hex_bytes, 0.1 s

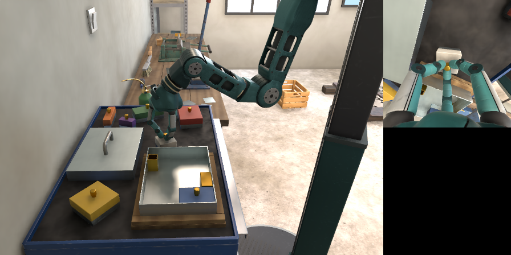R -80 467 778, -6 100 -3, 100 6 -1, 9, tips 0 -12 152, 12 7 152, -11 6 152. Base. Camera 1485, 0 49 87, 100 0 0

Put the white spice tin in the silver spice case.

7CF80D7717FE80280FFFF800800800800800800800800800800800800
